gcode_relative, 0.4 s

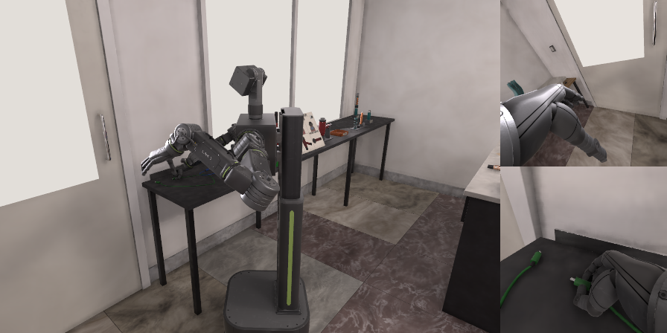R 568 -420 0, 37 38 -85, 72 -70 0, 2, tips 14 29 89, 15 49 91, 6 37 55, -8 33 50, -18 33 45. L 379 350 351, 17 -31 -94, -98 -12 -14, 81, tips 13 10 103, 18 -89 104, 3 -90 105, -11 -90 102, -24 -88 86. Base. Camera 13 1380 743, 4 -94 -34, -100 -4 -1

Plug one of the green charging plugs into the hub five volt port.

T1 G91 G1 X-0.8 Y-1.0 Z6.3 A0.1 B0.3 C0.0 S0.0
T1 M100 (middle) 0.0 1.0 -1.9
T1 M100 (ring) 0.2 0.8 -2.3
T1 M100 (little) -0.3 1.0 -1.2
